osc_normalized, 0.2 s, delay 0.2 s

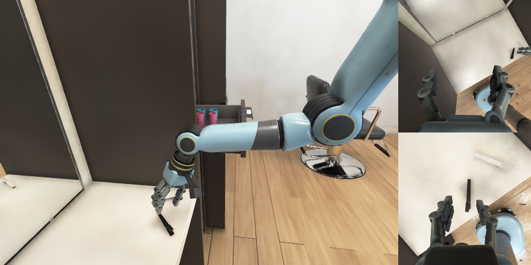R 543 -238 799, 37 7 -93, -65 -69 -32, 52. L 639 224 1119, 42 -30 -86, -51 -86 5, 104. Camera 343 207 1244, 18 -89 -41, -98 -17 -5

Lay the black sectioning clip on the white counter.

[-0.079, -0.002, 0.118, -0.008, -0.118, 0.006, -0.15, 0.000, 0.000, 0.000, 0.000, 0.000, 0.000, -1.00]
